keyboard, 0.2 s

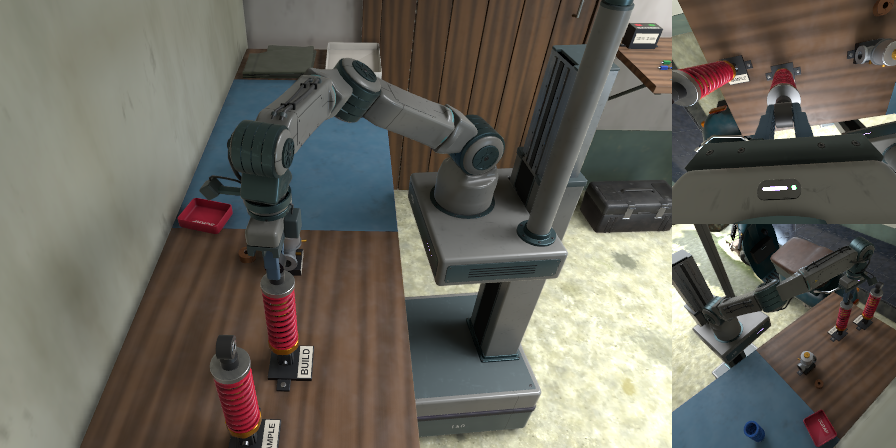R -98 583 573, 0 100 1, 12 -1 99, 23. Base. Camera 1662, 0 65 76, 100 0 0

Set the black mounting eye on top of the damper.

> k1 e25 x10
